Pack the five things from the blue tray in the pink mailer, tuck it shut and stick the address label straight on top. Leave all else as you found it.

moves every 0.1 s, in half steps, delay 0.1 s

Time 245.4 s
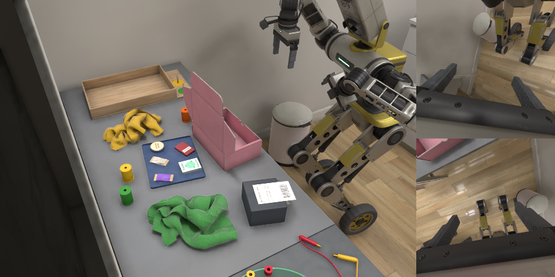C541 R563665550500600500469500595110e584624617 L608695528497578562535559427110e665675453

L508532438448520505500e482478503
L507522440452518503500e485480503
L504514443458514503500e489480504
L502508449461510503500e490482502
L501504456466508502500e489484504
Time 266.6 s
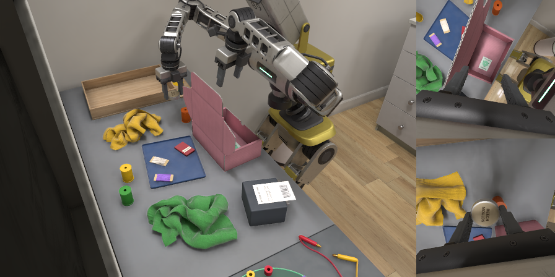C541 R460701548499600500585501553053e474638619 L508652496485597517573500568066e554615429

R603500491501502498500 L399472479499484502500
R595500461 L393502474499484502500
R585500436 L395526475500484500500
R572500417500502500500e466438386 L402552476500484500500
R563500409e475440370 L413570478499484502496
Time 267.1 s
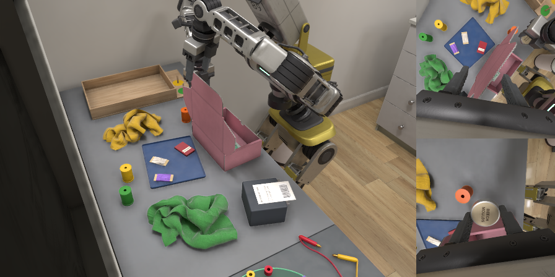C541 R486701544499600501586500552053e473632614 L482645491483598514561499579066e543614438

R560500404498502499500e483452366 L426586481499484502500
R560504404e493466367 L438596483500484503500
R555520410e499482372 L447602485500484503500
R547532422e503496386 L452602488499486502500
R529526451 L454604489500486500496
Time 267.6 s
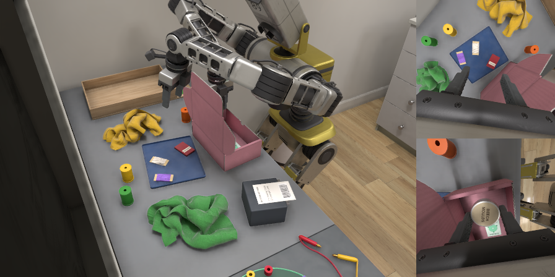C541 R502702521499600501586500551053e470621579 L463668486481597511549500587062e532624439

R511510481498502499500 L455602488500486500500
L457602489499486502496
L458602490499488502500e471544512
L468606491502492501496e474546509
L481600494502494501500
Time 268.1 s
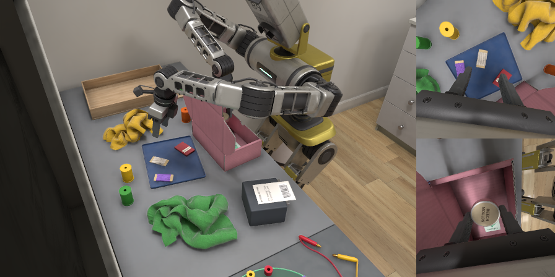C541 R505706515500600500587500550053e470621570 L451696483480598508537500593054e523637441

L491562498499496502497
L497520500
hold
hold
R499538502 L500546500
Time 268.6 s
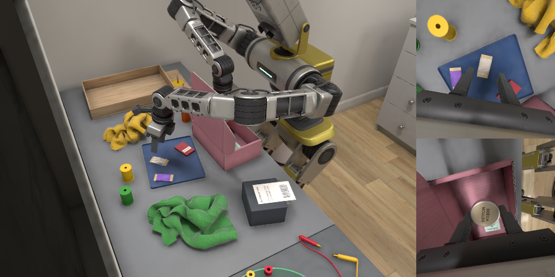C541 R505706514500600500587500550053e470621570 L448710482479597507535500594047e521643442

R500576503 L499588502
R500586503 L499588502501500498500
R500576503500498500500 L497558500
R500558503 L500528500
R500542500e497518479
